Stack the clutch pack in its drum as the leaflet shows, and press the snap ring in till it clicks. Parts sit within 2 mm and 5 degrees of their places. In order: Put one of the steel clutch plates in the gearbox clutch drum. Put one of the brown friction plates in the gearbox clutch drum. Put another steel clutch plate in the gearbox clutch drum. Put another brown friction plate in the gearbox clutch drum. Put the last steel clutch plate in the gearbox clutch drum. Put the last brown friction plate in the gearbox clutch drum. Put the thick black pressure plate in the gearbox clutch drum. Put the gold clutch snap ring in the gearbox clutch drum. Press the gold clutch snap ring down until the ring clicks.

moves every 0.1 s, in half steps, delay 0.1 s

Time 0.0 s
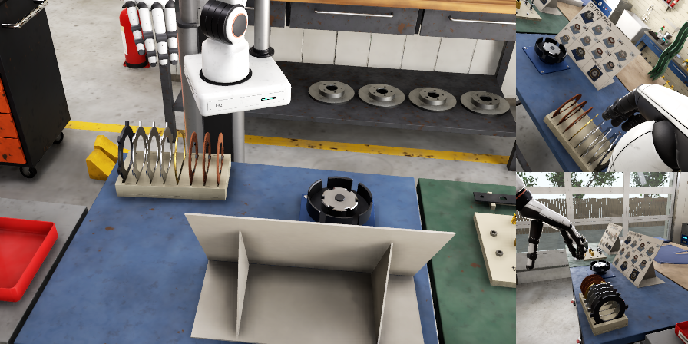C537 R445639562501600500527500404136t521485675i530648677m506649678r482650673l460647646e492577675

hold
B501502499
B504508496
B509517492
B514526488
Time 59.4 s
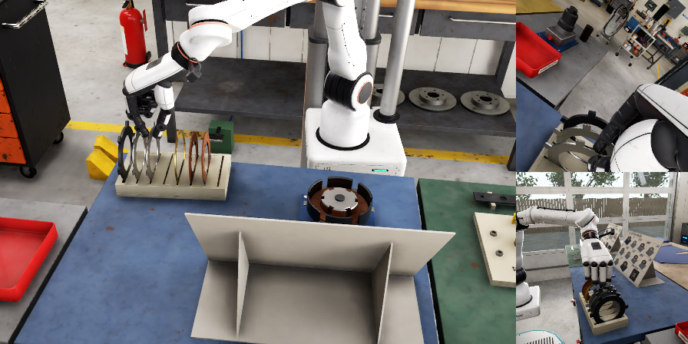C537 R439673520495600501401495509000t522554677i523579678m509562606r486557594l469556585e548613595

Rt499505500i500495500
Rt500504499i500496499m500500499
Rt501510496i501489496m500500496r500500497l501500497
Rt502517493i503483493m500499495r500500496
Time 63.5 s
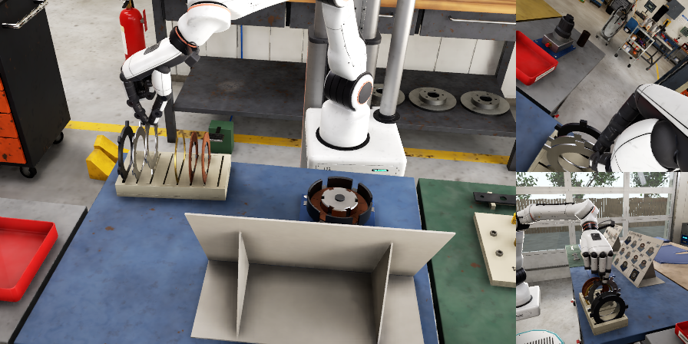C537 R439665520495600501401495509000t521558676i523575678m509564589r486561579l469560572e547613595

R476500502500502486500
R476502502499502482500
R478504504499504482500
R480504503500502486500
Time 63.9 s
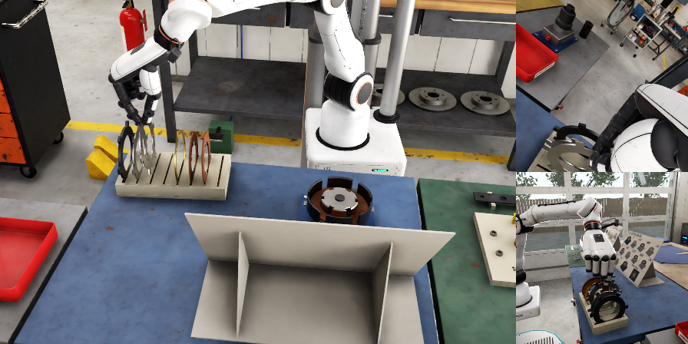C537 R434665520505600500401505511000t521558676i523575678m509564589r486561579l469560572e540617590

R484506503500502490500
R492506501499502494500
R496504503
R500498502500500500500
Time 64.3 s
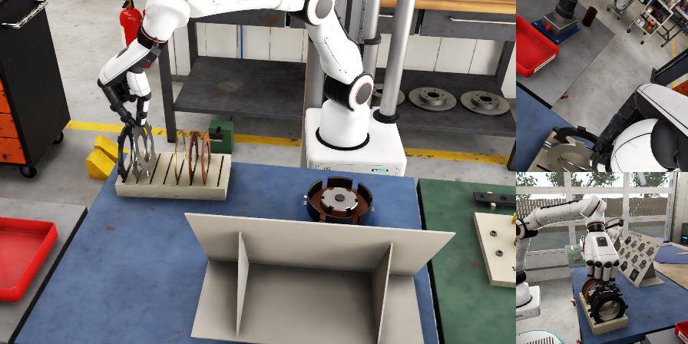C537 R431667520514599500402514512000t521558676i523575678m509564589r486561579l469560572e532621586

R502498502
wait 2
R502500502t501510497i502490497
Rt500501500i500499500
Rt500499500i500501500
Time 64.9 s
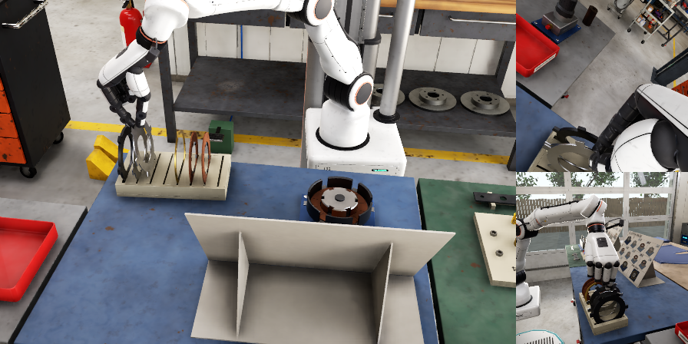C537 R431667520514599500402514512000t521557677i523576678m509564589r486561579l469560572e532621586

Rt500499500i500501500
Rt500498499i500502499
Rt500498499i499503499
Rt500491500i498509500m500498506r500498505l501498504
Rm500499506l500498504
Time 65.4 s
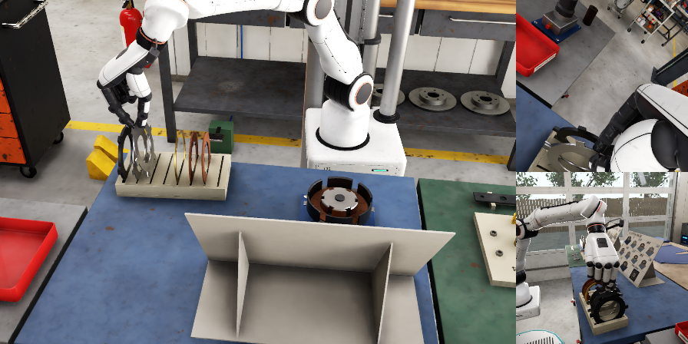C537 R431667520514599500402514512000t521555676i523578678m509564589r486561579l469560572e532621586

Rm500498511r500497510l501497508
Ri500501500m500500506l500499505
Rm499501505r500500505l500501504
Rm499500503r500500503l501500502
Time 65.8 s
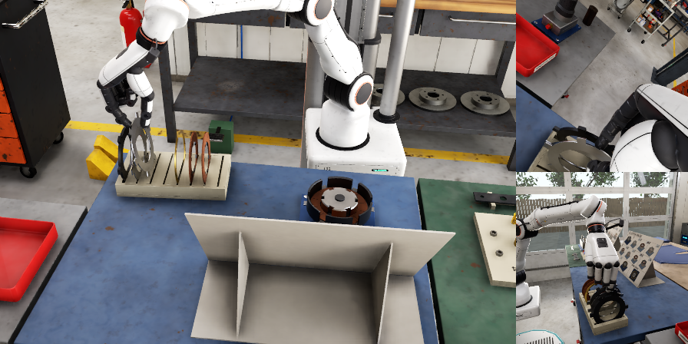C537 R431667520514599500402514512006t521547676i522586678m509562599r486557589l469556580e532621586

R502496502m500500503r500500503l501500502
R500492502m500500503
R500488502m500500503r500500502l500499502
R500484502
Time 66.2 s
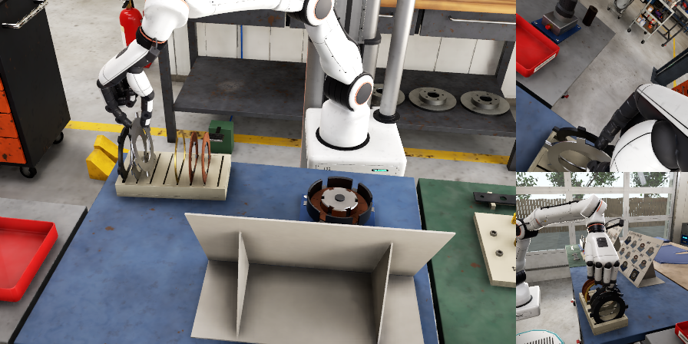C537 R431667520514599500402514512006t521546677i522586678m509562603r486558593l469557582e532621586

R500476502
R498470502l501500501
R498468502
R500468502
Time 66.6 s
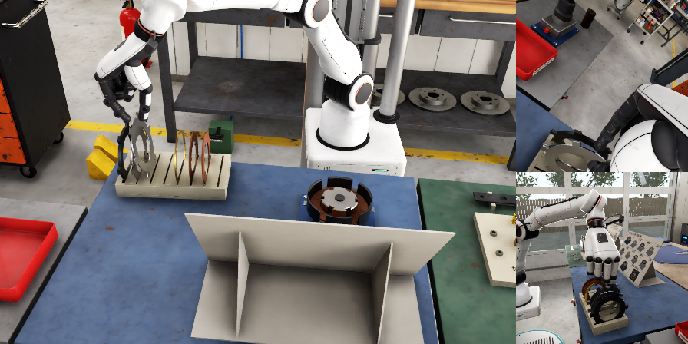C537 R430662520514599500402514512006t521546677i522586678m509562605r486558594l469556584e531623585

R502472500
R502478502
R502486502
R502492502
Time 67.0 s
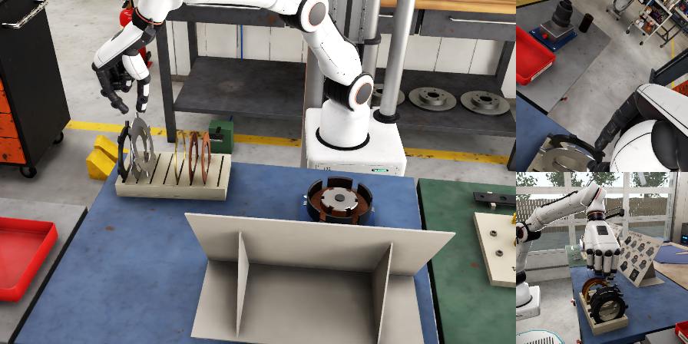C537 R430657520514599500402514512006t521546677i522586678m509562605r486558594l470556584e529624583

hold
hold
Rt500497501i499506501m500500502
Rt500475504i498533500m499504514r499500508l500499502
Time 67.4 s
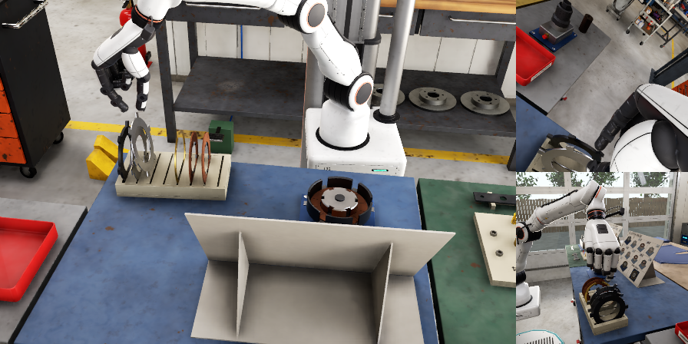C537 R430656520514599500402514512006t521546677i522586678m509562605r486558594l470556584e528625583

Rt497442499i500567490m497537545r497515539l500500524
Rt498422483i502583473m495592549r494563563l495528556
Rt498433473i506557474m497613522r494613542l488589553
Rt499460476m500581496r497607506l485616508
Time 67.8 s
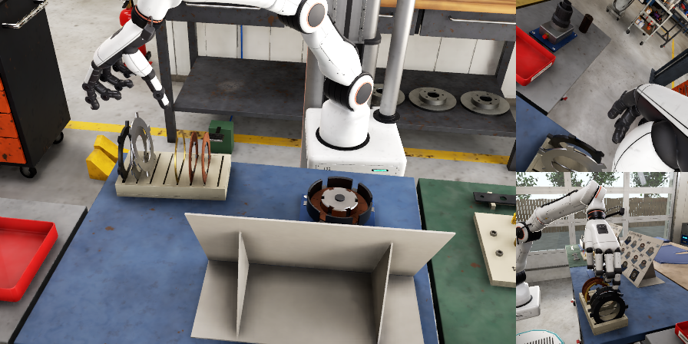C537 R430656520514599500402514512136t519476671i523666662m504627661r481596653l467569631e528625583

Rt502482485i506512491r503562485l488585477
Ri504507494m501509495r503522488l499534476
Rt503496496r502507496l502511488
Rl502506492
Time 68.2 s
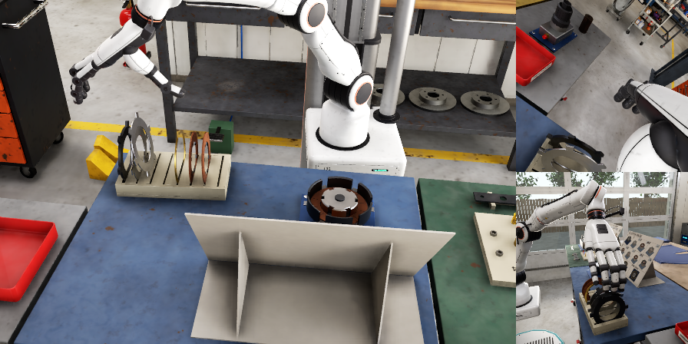C537 R430656520514599500402514512136t521448650i530684648m505684649r482684644l455674622e528625583

R502494502500496502500t500505503i500494507m500495506r500495506l502496504
R502488502503490504500t500510508i500488512m500489512r500488512l503491511
R504482501505478507500t500512511i500489512m500488512r500488512l502493509
R504482499507462515500t500511509i500488511m500488511r500488511l502493508
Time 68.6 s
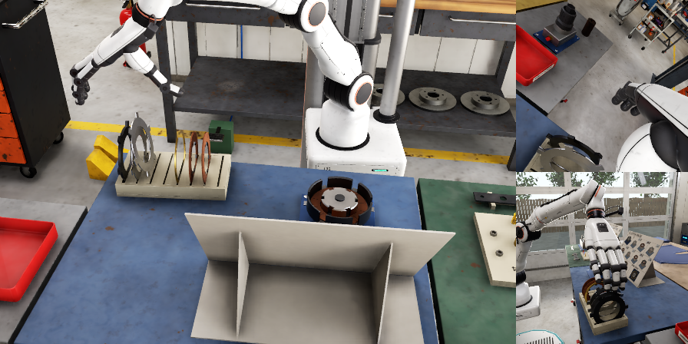C537 R430654520512599502401512507136t521454655i530676656m505677657r482677652l458671626e529624583

R504484499508448523500t500510507i500488510m500488510r500488510l501490509
R504490499510436527500t500510506i500487510m500488510r500488510l501488510
R502498500513428528500i500495504m500495504r500495504l500491508
R502508502511426531500t500505503i500495504m500495504r500495503l500497502
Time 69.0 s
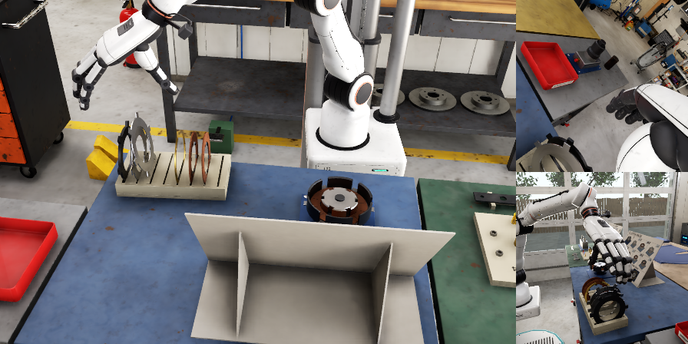C537 R429652520493599512407498464136t521468665i530661669m505662670r482663665l460659637e538617591

R504512501509430531500i500497502r500497502l500498502
R505510503509436527500t500503502
R503510504508442523500i500497501m500498501
R501512504506448521500t500497498i500499500m500499500
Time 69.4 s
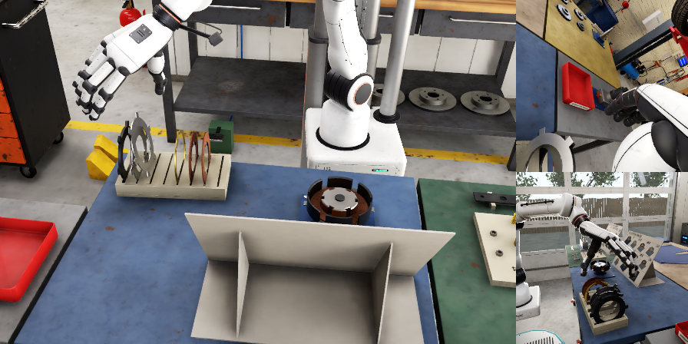C537 R428655520466593510439486422136t521473669i530658672m505659673r482659668l460656640e548611602

R501512504505452519500t501501500
R501512506507454517500t500503502i500501500
R503516504507454517500t500504502i500501500
R500518502507456517500
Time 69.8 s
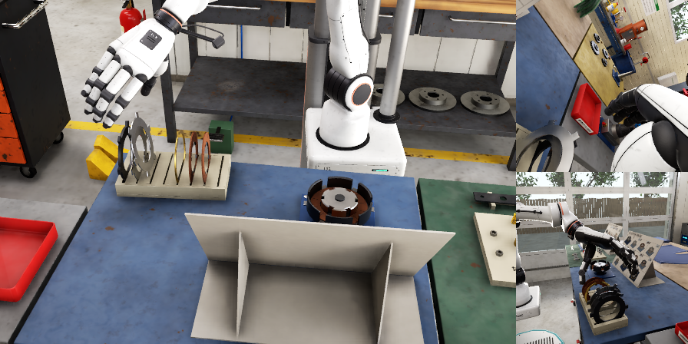C537 R427657520450587500474485404136t521474670i530658672m505658673r482659668l460656640e551610606

R498522502506466511500
R496528503503482504500
R496522503500494500500
R498508500
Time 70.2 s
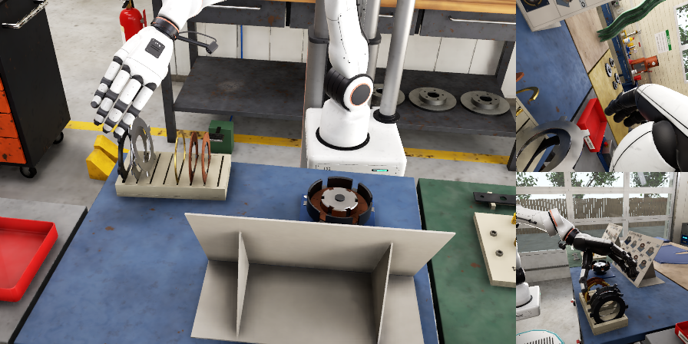C537 R426662519444583491496487401136t521475670i530658672m505658673r482659668l460656640e550610607

hold
hold
R511510502
R517522505
R521540507
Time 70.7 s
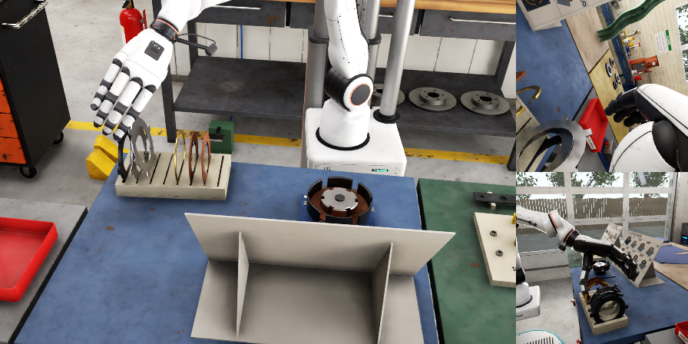C537 R426664520445583491496487401136t521475670i530658672m505658673r482659668l460656640e550610607

R521554507498500498500
R517564503
R512564502
R508552497
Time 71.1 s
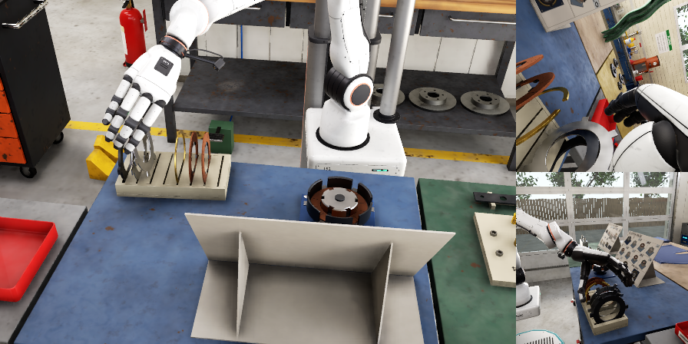C537 R430675521445583490496486401136t521475670i530658672m505658673r482659668l460656640e552609608

R505540495
R503528495
R501516496
R502506498
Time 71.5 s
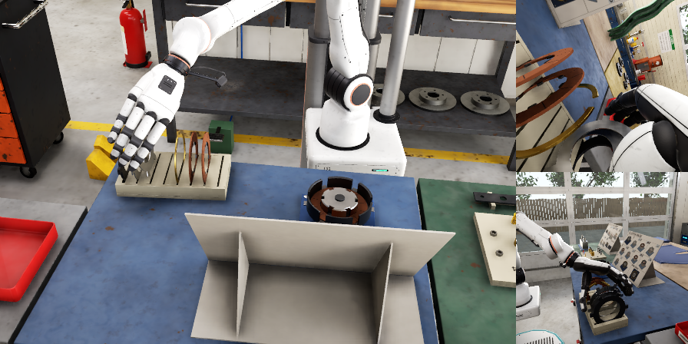C537 R431685520445583491496486401136t521475670i530658672m505658673r482659668l460656640e551610607

hold
hold
hold
R500496500
R498496498
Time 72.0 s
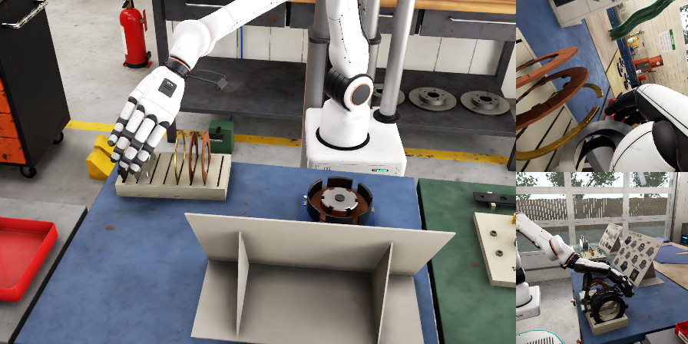C537 R431686519445583490496486401136t521475670i530658672m505658673r482659668l460656640e551610607

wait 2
Rt500501501
hold
Ri500493504
Ri500482506
Ri500482506
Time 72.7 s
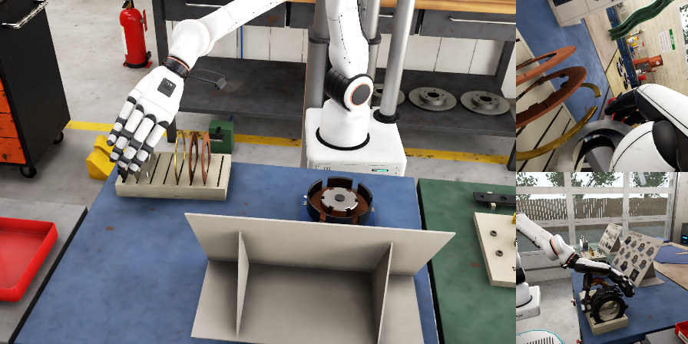C537 R431685519445583491496486401136t521474670i530658672m505658673r482659668l460656640e550610607

Ri500485504
Ri500481504
hold
R500500502500502500500
Rt500504501i500484503
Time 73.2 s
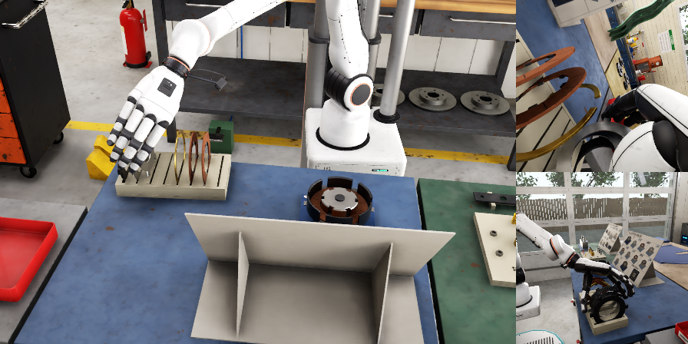C537 R431685519445583490496486401136t522472669i531645677m505658673r482659668l460656640e551610607

R500500502500500500500
hold
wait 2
R504498501
R504494501
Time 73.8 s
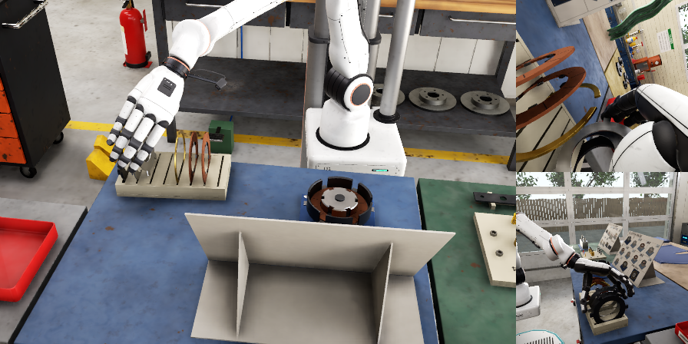C537 R431685519445583490495485401136t522473669i532644677m505658673r482659668l460656640e551610607

R504482499
R502464500
R502436500
R502414502i499493501
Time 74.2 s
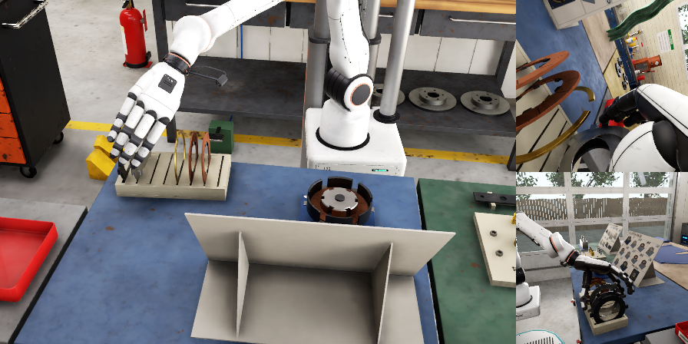C537 R431682519445583490496485401136t522475670i532633679m505658673r482659668l460656640e552610607

R520402497i500493501
R539408491
R533444492
R514482498
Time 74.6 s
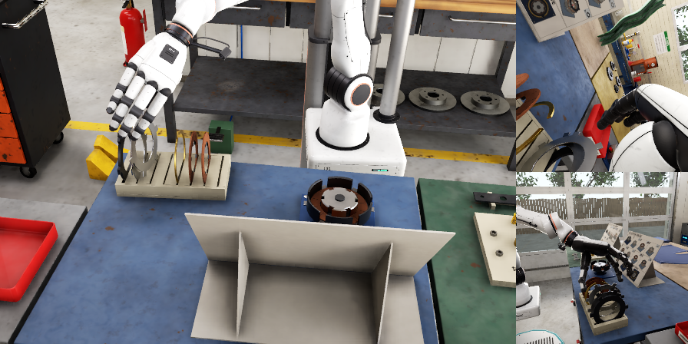C537 R435662518445583490496486401136t522476670i531624681m505658673r482659668l460656640e556609609

hold
hold
R502488502
R502478502
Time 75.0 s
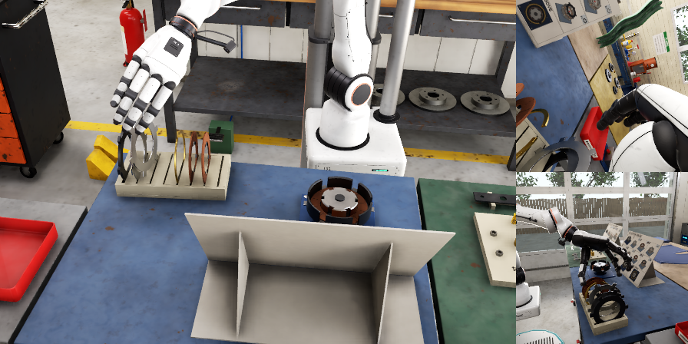C537 R437660518445583490495486401136t522476670i531623681m505658673r482659668l460656640e558608610

R502474500
R500478500
hold
R500494502
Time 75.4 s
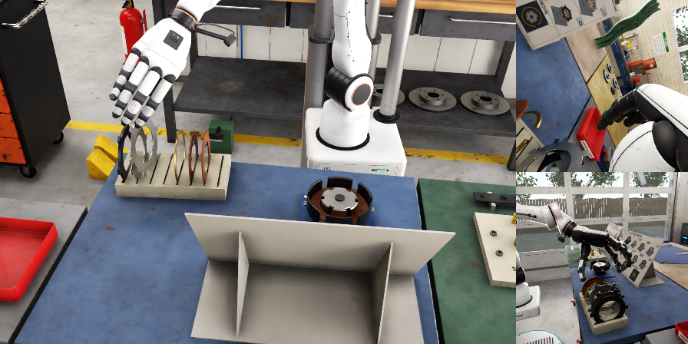C537 R437656518446583490495486401136t522476670i531623681m505658673r482659668l460656640e558608610

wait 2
R502500500
Rt500501501i499504500m500490501r500498501
Rt500504503i496512499m500456496r500468503l501488507
Rt500506504i493519497m502417466r501423486l505446513
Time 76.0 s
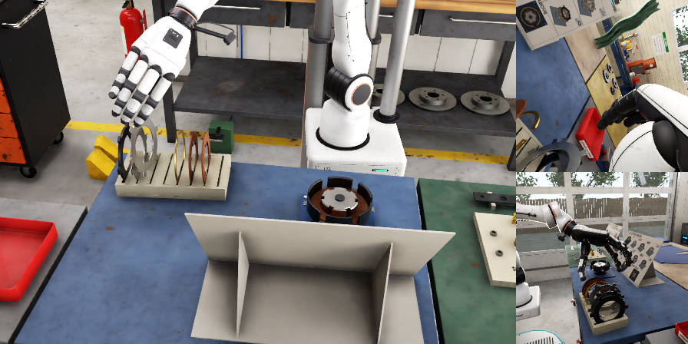C537 R437655518445583490495486401136t522477671i531626681m505650674r482657668l460655641e557608610

Rt500507504i492519496m503424442r503407442l509409486
Rt500506503m499457443r503440430l509419442
Rt500503501i495508497m500486473r503480447l508462435
Rm501497489l502494464
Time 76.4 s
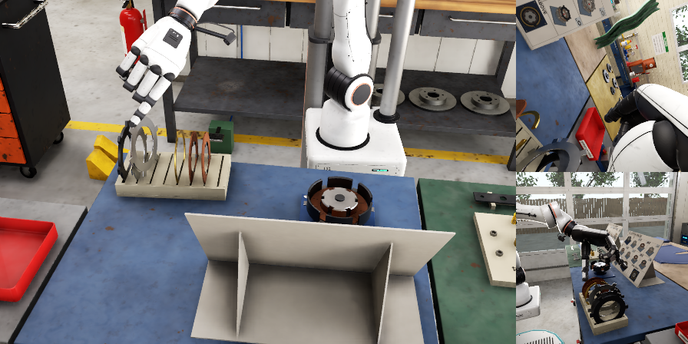C537 R437655518445583490495486401100t522485675i522647677m508564613r485558606l471555608e558608610

Rm501499494r500499494l500500492
Rr500500498l500500497
Rl500501496
Rr500500499l500500498
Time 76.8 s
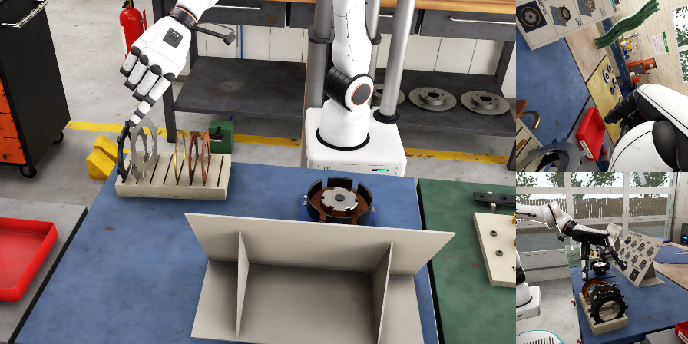C537 R437655518445583490495486401098t522485675i522645678m509562605r486557594l470555586e557608610

Rt499506501i499499500l500500499
R498496498501504494500t499511501i499494500
R491494495500510486500t500515501i500490500
R481492493500522474500t500513500i500490499
R471492497502534461500t500512500i500490500
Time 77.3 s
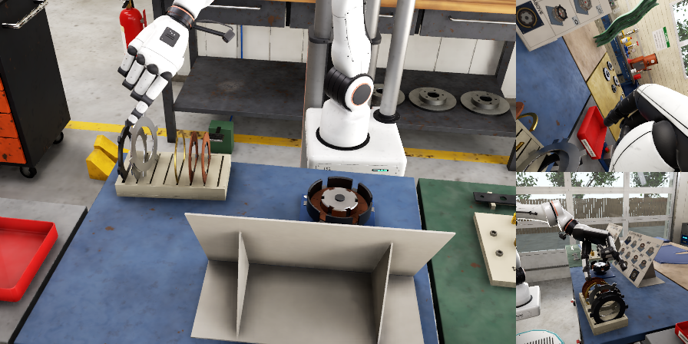C537 R436655517450586492491486401082t521496677i521637678m509562605r486557594l470555585e555609608

R470494501503546459500t500513500i500488500
R472496505504552463500t500513500i500487500
R479496508503556467500t500512500i500489500
R486498511503560471500t500510500i500488500
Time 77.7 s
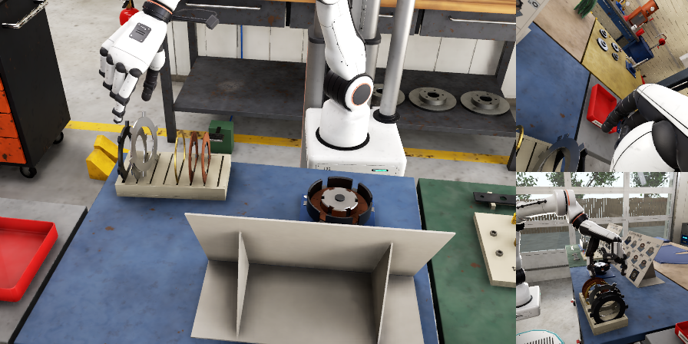C537 R431655518478597506457496410058t521513677i521621678m509562605r486557594l470555585e541614600

R491498510504560475500t500509500i500488500
R495498509503564479500t500509500i500488500
R501498508501564484500t500509500i500488500
R505498505502566488500t500509500i500488500
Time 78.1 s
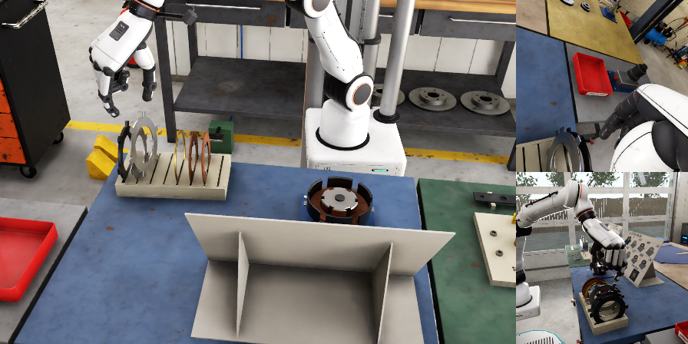C537 R430655520503599512421510439038t521525677i521606678m509562605r486557594l470555585e532619592

R507496505501566492500t500510500i500488500
R509496503499566494500t500510500i500488500
R511492502499564496500t500511500i500489500
R510492500498562500500t500511500i500494500
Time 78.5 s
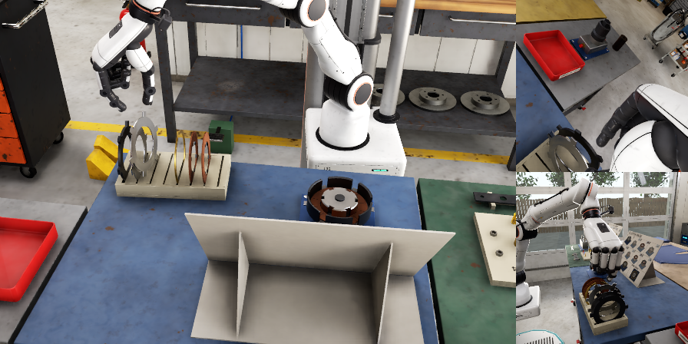C537 R431654521516599504402516486019t521537677i522591678m509562605r486557594l470555585e529623587

R508494501498548502500t500501499i500496499
R508494501500532502500t501512496i502485495m500500498r500500497l501501497
R506496501502518502500t500502500i500499500m500500501r499500500l501500499
R504498501t500501501m500500501r500500501
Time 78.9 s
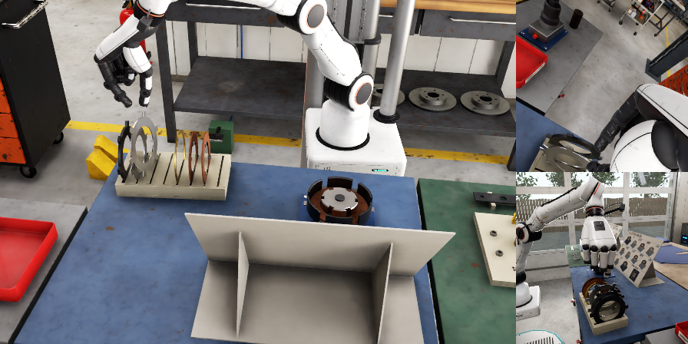C537 R432653520515599496404516523004t522546675i523581677m509562605r486557593l470555584e528626582

Rt500498502
Rt500507498i501493498m500500498r500501499l500500499
Rt500501500i500501500m500499500r500501500l500500501
Rr500500501l500500501
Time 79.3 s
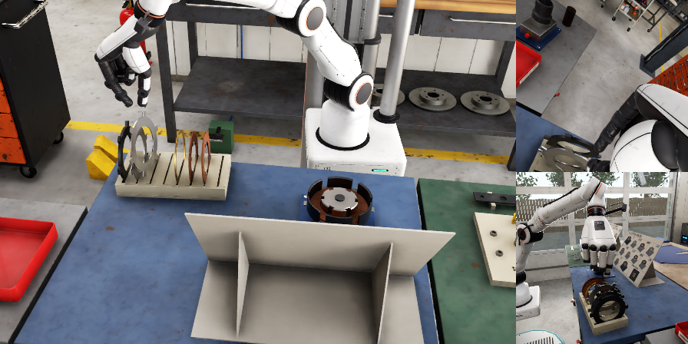C537 R432653521515599496405515526001t522550676i523581678m509562605r486557594l470555584e527626581

R504498501m500500501r500500501
hold
R504498501
hold
hold
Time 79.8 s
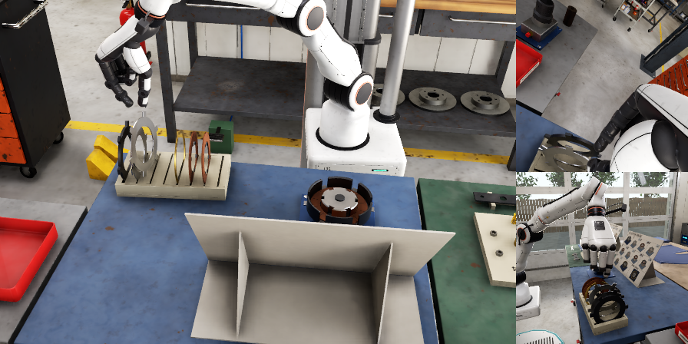C537 R432653520515599496405515525002t521549676i523583678m509562606r486557594l470555585e527626581

R500508502500502500500
R496520503500504502500
R496532503501508504500
R498540502501508504500
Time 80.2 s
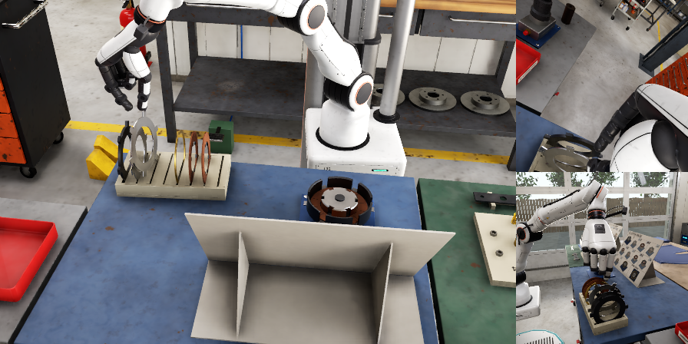C537 R431657521514599496405515528002t521549676i523583678m509562606r486557594l470555585e528626582

R502540502
R504536501
R506526501
R506522501
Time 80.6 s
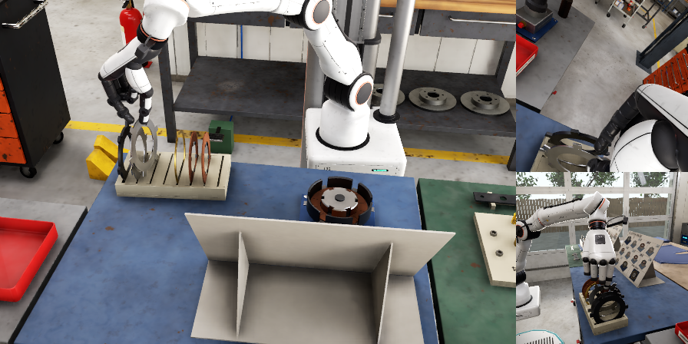C537 R431665521513599496406513530002t521549676i523583678m509562606r486557594l470555585e531623584

R504514501
R504506501
R502500502
hold
